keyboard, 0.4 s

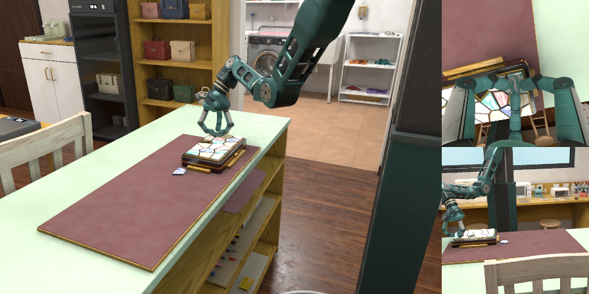R -14 443 1153, 0 100 0, 93 0 36, 21, tips 0 -19 137, 16 9 137, -16 9 136. Base. Camera 506, 0 40 92, 100 0 0

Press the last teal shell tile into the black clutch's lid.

> f7 s1 x4 index -2 -1 -2 middle 2 -1 -1
